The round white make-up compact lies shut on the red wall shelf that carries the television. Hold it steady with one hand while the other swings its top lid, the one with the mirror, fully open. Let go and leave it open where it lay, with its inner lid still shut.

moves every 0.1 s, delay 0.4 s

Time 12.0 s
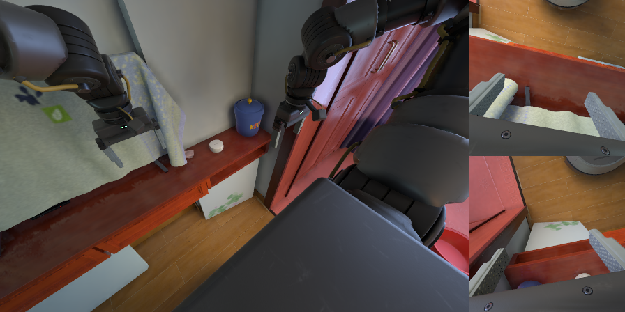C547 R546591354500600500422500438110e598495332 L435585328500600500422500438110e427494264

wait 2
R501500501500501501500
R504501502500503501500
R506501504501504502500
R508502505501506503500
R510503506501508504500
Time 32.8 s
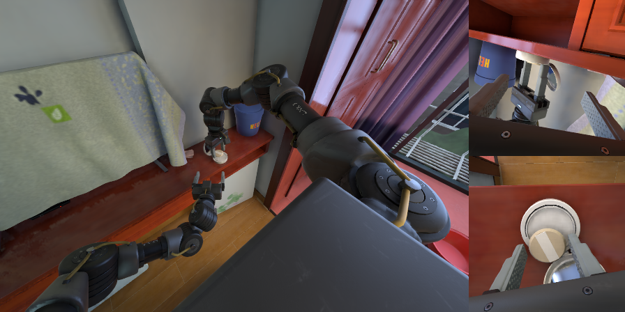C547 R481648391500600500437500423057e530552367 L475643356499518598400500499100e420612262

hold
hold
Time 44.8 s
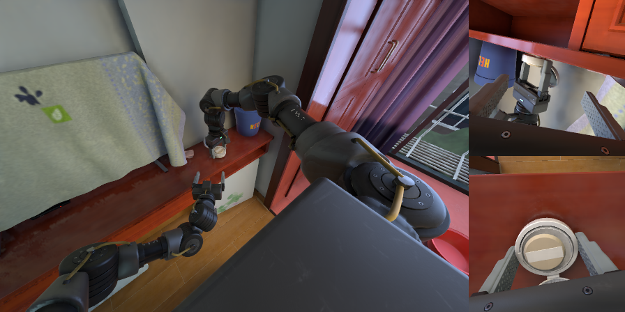C547 R480651395500600500436500423075e528559366 L475644356499518598400500499100e420612261

R496504510501509500500
R498504507500505500500
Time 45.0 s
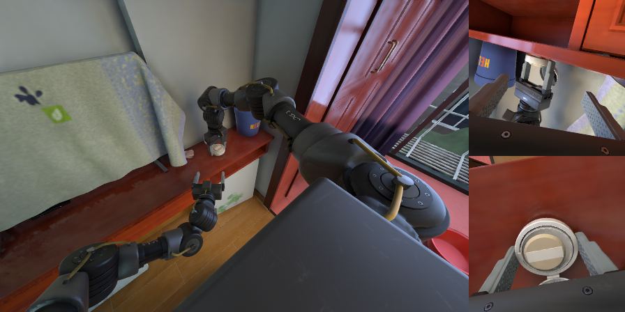C547 R479651400500600500425500434075e523560365 L475644356499518598400500499100e420612262

R499502503500502500500
hold
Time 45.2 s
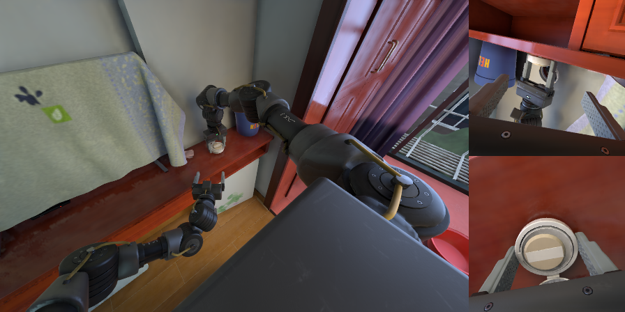C547 R477651404500600500418500443075e518562363 L475644356499518598400500499100e420612262

hold
hold
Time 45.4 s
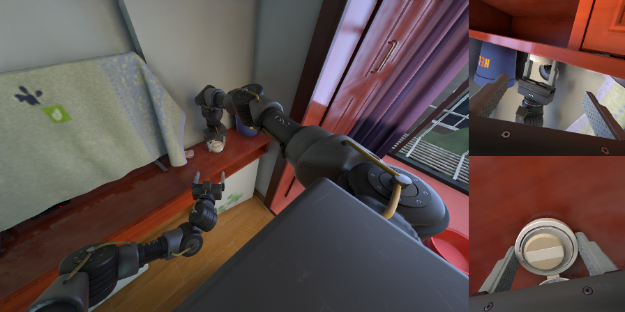C547 R477652406500600500414500448075e513564361 L475644356499518598400500499100e420612261

R500500500
R500501500500500500515
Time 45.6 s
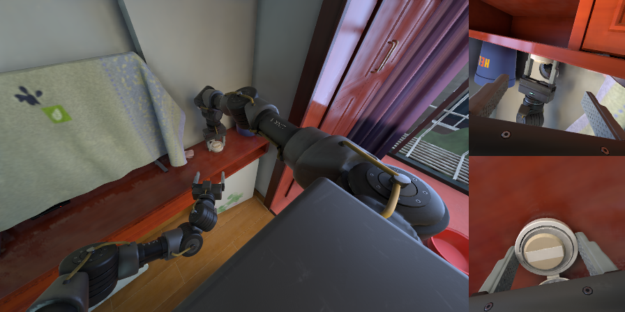C547 R476653407500600500413500451075e510565360 L475644356499518598400500499100e420612262

hold
R500500500
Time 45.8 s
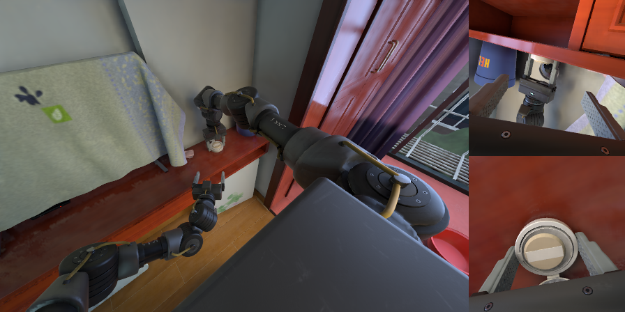C547 R476653407500600500413500451075e511565360 L475644356499518598400500499100e420612262

hold
hold
